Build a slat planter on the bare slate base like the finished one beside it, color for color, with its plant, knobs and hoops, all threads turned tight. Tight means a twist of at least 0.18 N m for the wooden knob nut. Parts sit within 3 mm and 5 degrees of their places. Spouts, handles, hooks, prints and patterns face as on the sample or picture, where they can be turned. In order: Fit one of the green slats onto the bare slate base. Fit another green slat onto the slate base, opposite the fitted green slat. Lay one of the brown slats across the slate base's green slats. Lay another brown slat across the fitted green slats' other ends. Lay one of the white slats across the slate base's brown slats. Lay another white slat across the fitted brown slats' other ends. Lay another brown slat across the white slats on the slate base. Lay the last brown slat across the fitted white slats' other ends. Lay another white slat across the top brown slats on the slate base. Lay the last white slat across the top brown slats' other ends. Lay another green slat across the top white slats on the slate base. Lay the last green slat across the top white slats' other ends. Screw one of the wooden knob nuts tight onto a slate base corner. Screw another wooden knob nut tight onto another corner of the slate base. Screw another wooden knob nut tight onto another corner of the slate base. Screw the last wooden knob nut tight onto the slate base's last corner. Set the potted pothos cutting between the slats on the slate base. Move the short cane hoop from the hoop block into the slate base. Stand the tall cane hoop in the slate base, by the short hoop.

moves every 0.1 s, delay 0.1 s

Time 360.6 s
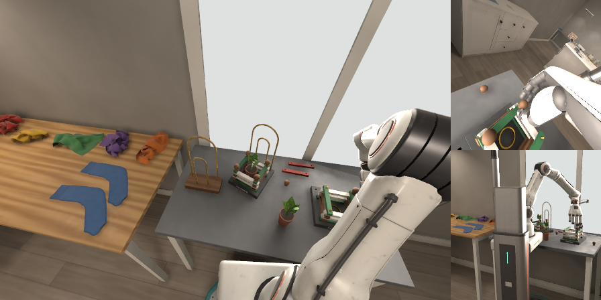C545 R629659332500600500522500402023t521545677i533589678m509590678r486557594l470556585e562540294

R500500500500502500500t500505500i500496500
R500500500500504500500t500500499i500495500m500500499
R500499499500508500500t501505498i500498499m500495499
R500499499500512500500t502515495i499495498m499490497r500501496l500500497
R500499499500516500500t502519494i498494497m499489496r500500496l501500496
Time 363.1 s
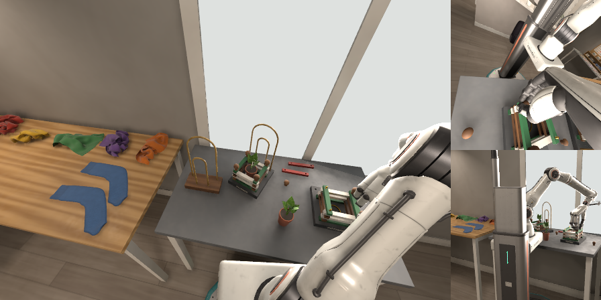C545 R630659331501600499425500434008t528556675i533580676m509591678r485561579l469559572e579550298

hold
hold
Rt497508497i500498499m500490496
R496500503500499500500t501500500i500501500m501500500
Rt500499500m500501500
R497500503501499500500t499499500i500502500m500502500
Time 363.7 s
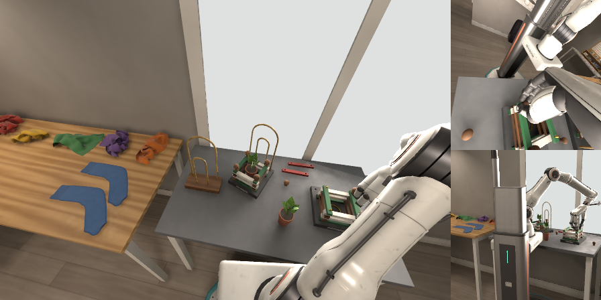C545 R630659331500600500425500434010t528555675i533580676m509591679r485561579l469559572e579550297

R497500502501498500500t498498500i499501500m499502500
R497500502500495500500t498498500i499501500m500502500
R498500502500487500500t498497500i499501500m500503500
R498499501500479500500i499501499m500501500
R498499501500470500500t499498500m500498500
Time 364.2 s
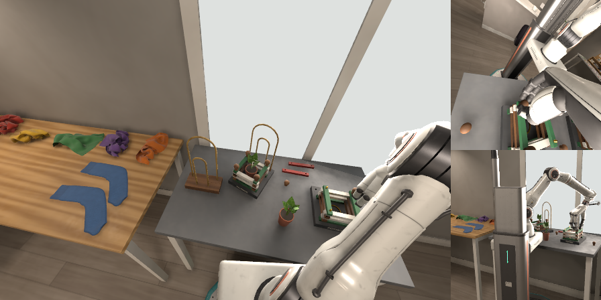C545 R629659332500600500431500427019t528551675i533586677m508595679r485561579l469559572e578550298

R498499501500464500500i500498499
R498499501500469500500t500500499i500497499r501500500l499500500
R499499501500478499500
R499499500500488499500t500501500
Ri500497499
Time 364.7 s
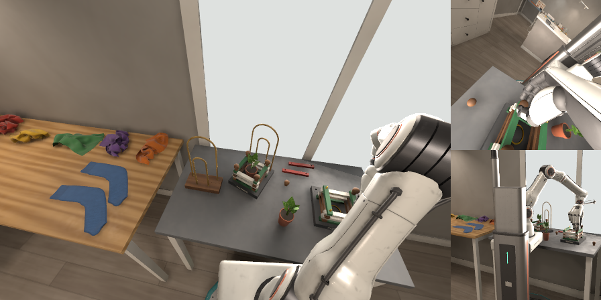C545 R629659332500600500478500402019t527549675i533587676m508593679r486561579l468559572e570545298

Ri500497499r499500500l501500500
Rt500501500i500496499
Ri499496499
Rt501502500
Rt494495501i500506502m501493499r500497515l502496513
Rt494494501i500507502
R499500500500501500500m500494499
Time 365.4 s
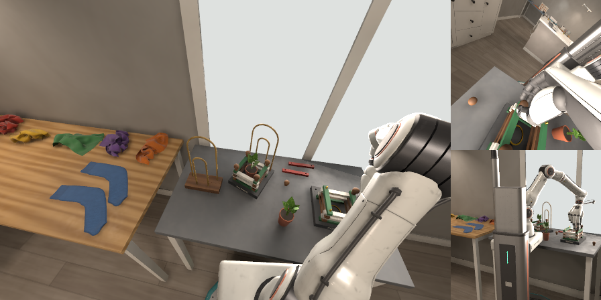C545 R629659332500600500480500402021t525547676i533589677m509590679r486558587l469556579e569545298

Rt499507499i500498500m499496498r500500501l501500501
R500499500500502500500t501518495i499491498m499492496r500500496l501500496
R500499500500503500500t502526492i499487497m499488494
R501499499500506500500t501519494i499492498m500489496r500500496l501501496
R501499499500511500500t501514496i499495499m500491497r500500496l501501496
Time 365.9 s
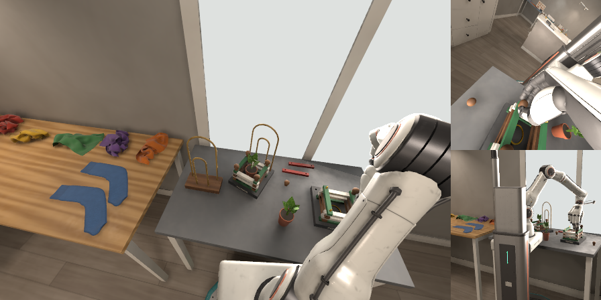C545 R629659332500600500476500403016t522550675i533587677m508588678r486557590l470555581e570545298

R501499499500517500500t502515495m500490496r500501496
R500499499501522500500t503518494i499494498m500488495r500501496l500501497
R500499498501526500500t504520493i499493497m499487494r500501496l500501497
R500499499500527500500t504513496i499496499m499489496r500501496l500501497
R500499499500523500500t505516495i499496499m499488495r500501496l500501497
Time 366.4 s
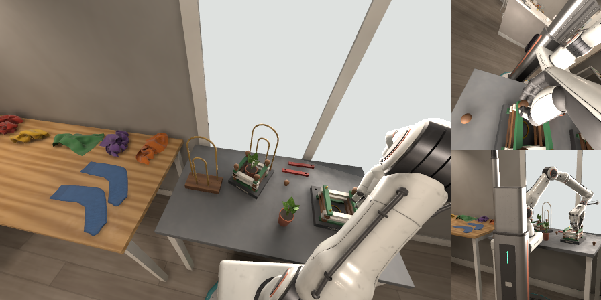C545 R629659332500600500441500419016t519551675i533586677m509589678r486558584l470557576e576549299

R500499498501517500500t506518494i499494498m500487495
R499499499501511500500t506521493i498492497m500486494r499502498l500501498
Rt505518494i499494498r499502498l500501499
Rt505521493i498493498m499485494
Rt506521493r500501499
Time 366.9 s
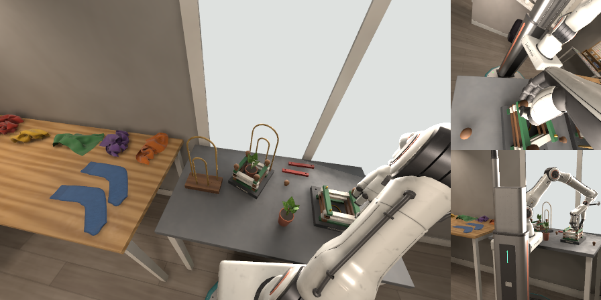C545 R629659332500600500425500434016t520551675i534586677m509589678r486560580l469559572e579550297

hold
R499499499500503500500
R499499499500506500500
R499499499500512500500
R499499499500519500500
R499500498500520500500
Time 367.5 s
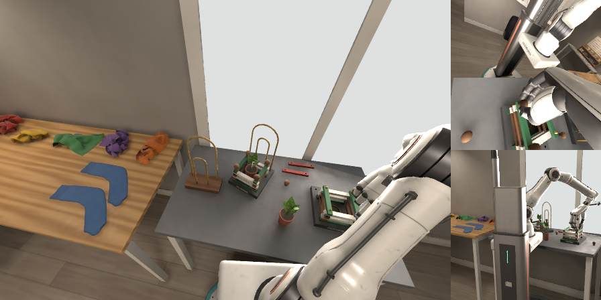C545 R629659332500600500421500439015t520551675i533586677m508589678r486561579l469559572e580550296

R499500498501517500500
R499500499501512500500
hold
hold
Rt505516495i499494498m500490496
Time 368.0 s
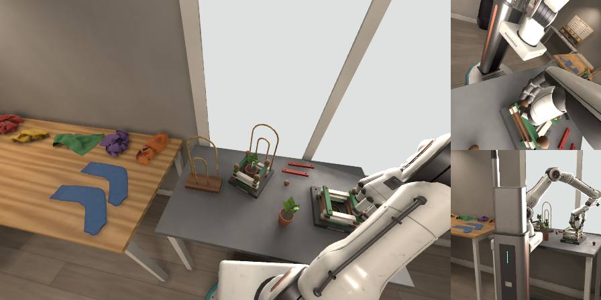C545 R629659331500600500407500464015t520551675i533586677m508589678r486561579l469559572e582550294

Rt502505499i500498500m500496499
R499500500500499500500t500499500i500501500m500501500
Rt500499500m500501500
R499500500500498500500t500499500i499502500m500502500
R499499500500495500500t500498500i500502500m500502500
R500499500500487500500i500502500m500503500
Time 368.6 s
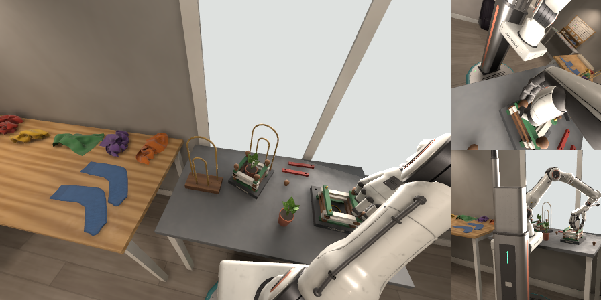C545 R629659331500600500407500462020t520548676i534588677m508591678r486561579l469559572e582550294

R500499500500478500500t500498500i500502500m500502500
R499500501500468499500i500501500m500500499r500500501l500500501
R498500501500459499500t501496500m500499500r500496504l500499502
R497499501499455500500r500497509l501497507
R498498501499455500500t501496500
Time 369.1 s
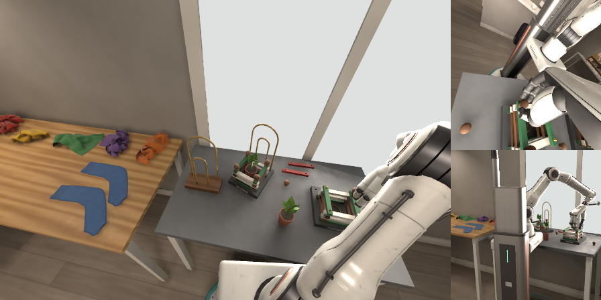C545 R629659332500600501437501423025t520545676i533591677m508592678r486559581l468559573e577549298

R498499501500455499500t500498501m501500500r500500505l501499503
R498499500500457499500i500501501r500500503l500500502
R498498500499465499500t500499501r500500503l500500502
R498498500499476499500r500500503
R499499500500488499500r500500503l501500502
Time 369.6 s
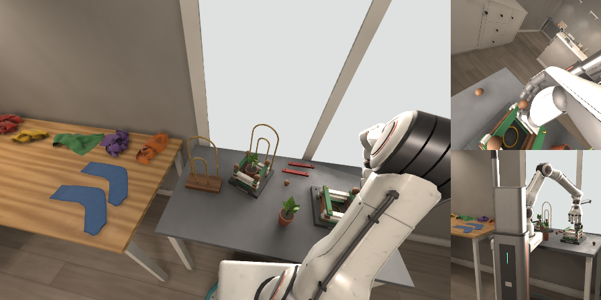C545 R629659333500600500512500401029t521541677i534592678m509592678r486557590l469556580e564541296

Rr500500503l501500502
R500500499500500500500l501500502
R499500499l500500502
Rt501504500i500496500m500497500l500499502
Rt501506500i500494500m500494500
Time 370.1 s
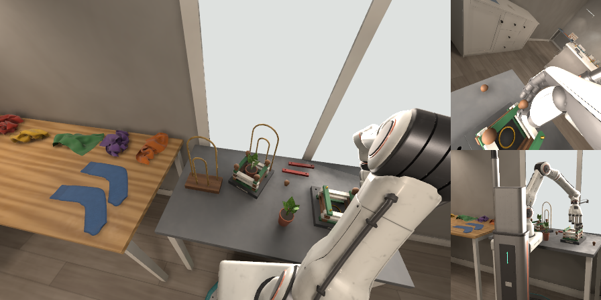C545 R628659333500600500522500403030t521541677i534592678m509592678r486557594l469556584e562540294

R500499499500501500500t500506500i500494500
Rt500506500i500493500m500500499
R500499500500501500500t500505500i500499500
R499499500500503500500t501505498i500497498m500495498
R499500500500504500500t501512496i499493497m499490497r500500496l501501497
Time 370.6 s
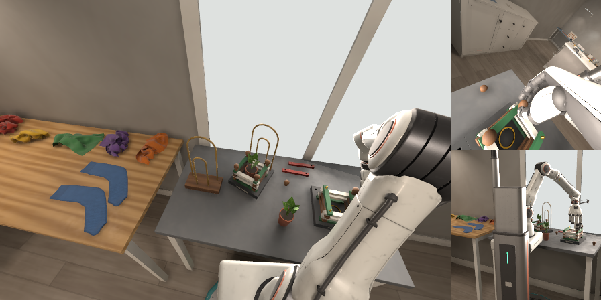C545 R628659333500600500521500402019t521548677i534586679m509591678r486557594l469555585e562540294

R500500499500507500500t502517493i498489496m499487496l501501496
R500499500500511500500t502518494r500500496
R500499500500517500500t502517495r500500496l501501496
R500498500500521500500t503517495i498492498r500500496
R500498500500522500500t505517495r500500496l501501497
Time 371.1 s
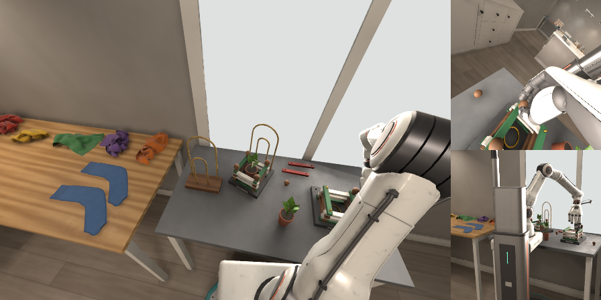C545 R629659332500600500498500400015t519549676i534583678m509588678r486557588l470557579e566543297

R499499499501522500500t507519494i498492497m500487495r500501496l500501497
R499499499501522500500t505521493i498490497m500485494r500501496l500501497
R499499500500522500500t505524491i498490496m499484493r499501496l500501497
R498499500500518500500t504523492m499483493r499501496l500501497
R498499500501512501500t504523492m499481493
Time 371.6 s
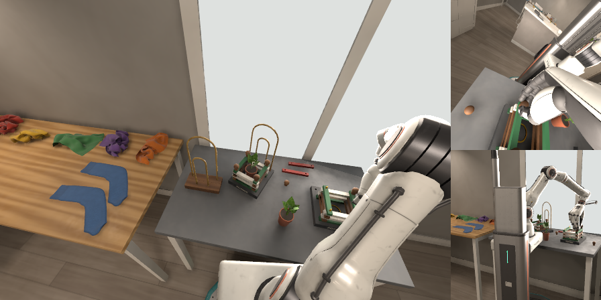C545 R629659332501600499462500408014t521550676i534581677m509590679r486558583l470558575e573547299

R498499500501506501500r500502498l500501498
hold
R497499501
Rm498481492r499502499
R497499501500501500500
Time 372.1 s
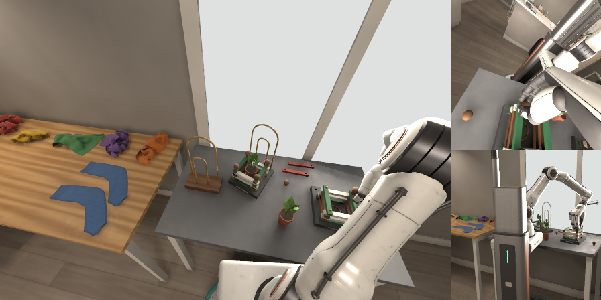C545 R630659332500600500452500412012t523551676i534580677m510590679r486560580l469560572e575548299

R497499501500504500500
R497499501501509500500
R497499501501515500500
R497499501500520500500t501521492i498493498m499480491
R497499501500519500500
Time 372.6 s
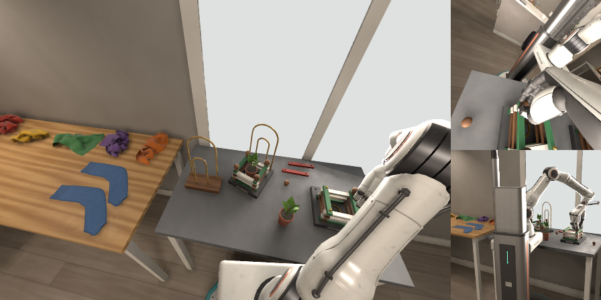C545 R630659332500600500438500422012t523552676i534579676m508590679r485561579l469560572e577549299

R497499502501515500500
R496499503501509500500t499520493i498496499m500479491
hold
hold
hold
Rt499510497i499498499m499489496
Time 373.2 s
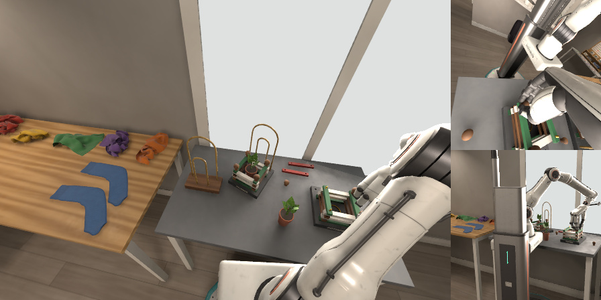C545 R630659331500600499425500434011t524552675i533579677m510591679r485561579l469560572e580550298

R497499503501500500500t500501500i500499500m499500500
R497499503501499500500t500499500i500501500m500501500
Rt500498500i500501500m500501500
R497500503501498500500i499502499m500501499
R497500502501495500500t499497499i499501499m500502499
R496499502500488500500t498493501i499508500m500504499r500498505l501498504
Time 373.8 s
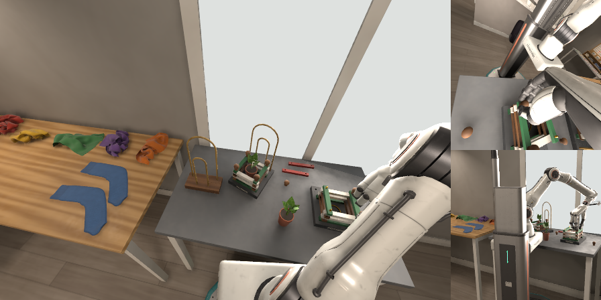C545 R630659332500600500426500432017t524550676i534583677m509594679r485561579l469560572e579550297

R497499502500480500500t498493501i499509500m500502499l500498504
R498499501500470500500t498494501i499508500m500499499r500497510l501497508
R498500500500465500500i500505500m500496499r500499506l500499505
R498499500500469500500t499498500i501500501r500500505l501500505
R499499500499478500500r500500503l501500502
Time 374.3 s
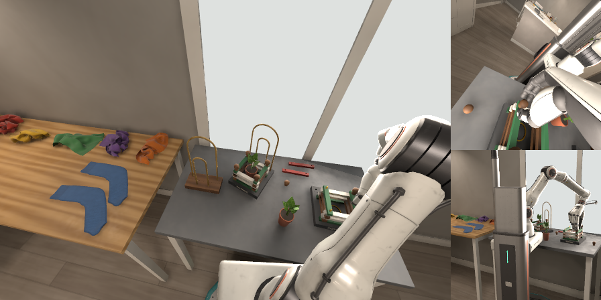C545 R629659332500600501466500406031t522542676i533594678m509594678r486558589l469556580e573547299

R499499500499489499500m500499500r500500503l501500502
R499499500500497499500i500499500l500500502
R499499499r500499502l500500502
Rr500499502
Rt500502500i500496500m500497500l501499502
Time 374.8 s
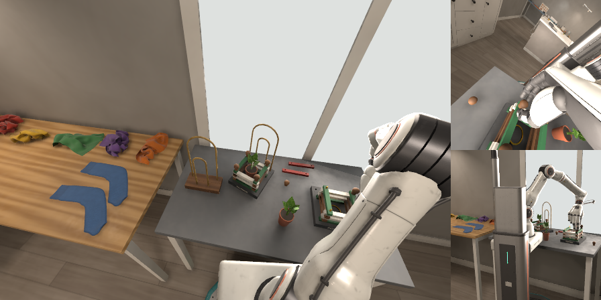C545 R629659332500600500481500402030t522541676i534592678m509593678r486558593l469556583e569545298

Rt500504500i500494500m500495500l501499501
Ri500494500
R500499500500501500500t499504500i500494500m499500500
R500499500500502500500t499504500
R500500500500503500500i500499499
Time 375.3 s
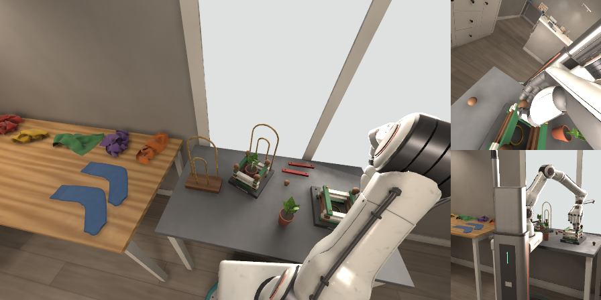C545 R629659332500600500480500402021t521546676i534586679m509591678r486557594l470555585e569545298

R499500500500504500500t500504500
R499499500500508500500t500504500
R499499499500513500500t500503499i499497499m500497499
R500500499500519500500t501512496i498491498m500492497r500501497l501500497
R500499499500525500500t503521492i497486496m500488495r500500496
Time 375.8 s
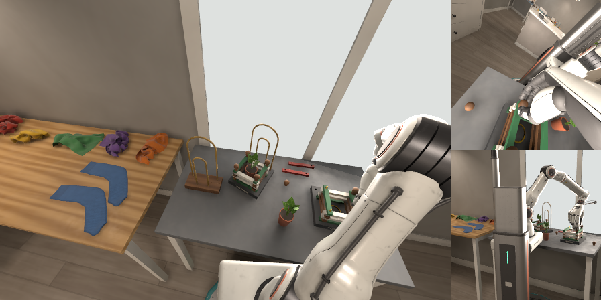C545 R629659332500600500467500406019t521549677i534587678m508591678r486557594l470555585e572547299

R500499499501527500500t503524491i497485495m500488495r500500496l501501496
R499499499501525500500r500500496l501501496
R498499499501520501500t505522492i498488496m499487495r500500496
R498499500501514501500t507522492r500501496l501501497
R498499500501508500500t509522492m499486494r500501496l500501497
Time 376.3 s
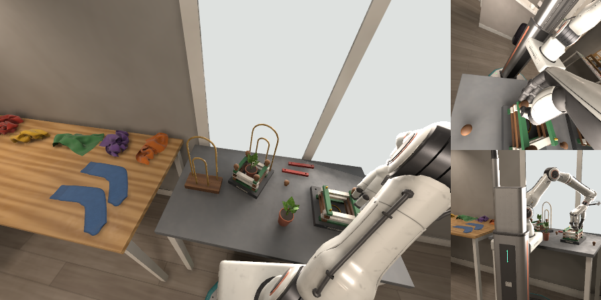C545 R630659332500600500427500431014t517551675i534582677m509591678r486557587l470557579e579550298

hold
Rr500501496l500501497
hold
R497499501500501500500r500501497l500501497
R497499501500504500500r499501497
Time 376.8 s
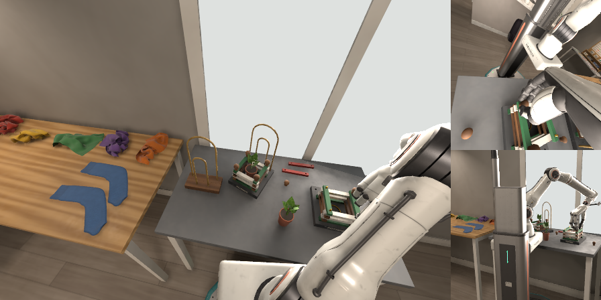C545 R630659332500600500424500435013t521552675i535582677m508591678r486559582l470558574e579550297

R497499501500508500500
R497499500500515500500r499502499l500501499
R497499501501521500500
R497498502501519500500t501521493i497493497m500484494r500502499
R497498502501515500500
